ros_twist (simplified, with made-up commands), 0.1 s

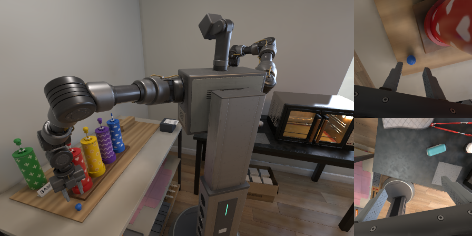R 564 -386 1182, 0 0 -100, 0 -100 0, 110. L -63 682 937, 1 0 -100, 53 -85 1, 42. Base. Camera -647 370 1532, 88 -21 -43, -24 -97 0

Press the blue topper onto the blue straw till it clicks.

right_twist: {linear: {x: 0.000, y: 0.000, z: 0.000}, angular: {x: 0.00, y: 0.00, z: 0.00}}
right_gripper: {position: 0.110}
left_twist: {linear: {x: -0.011, y: 0.001, z: -0.047}, angular: {x: -0.01, y: -0.02, z: 0.03}}
left_gripper: {position: 0.042}
cmd_vel: {linear: {x: 0.000, y: 0.000}, angular: {z: 0.00}}
